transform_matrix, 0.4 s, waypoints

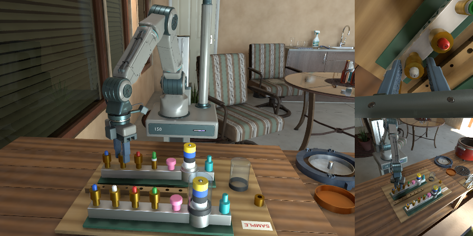R 585 -121 894, 0 0 -100, 67 74 0, 36. Base. Camera 1330 114 1308, -94 -7 -34, -8 100 0
matrix: -0.745 0.667 0.004 0.585 0.667 0.745 0.002 -0.121 -0.002 0.004 -1.000 0.894; gripper: 0.036
base: 0.000 0.000 0.000

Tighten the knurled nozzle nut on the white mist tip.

matrix: -0.988 -0.157 0.004 0.585 -0.157 0.988 -0.001 -0.121 -0.003 -0.002 -1.000 0.894
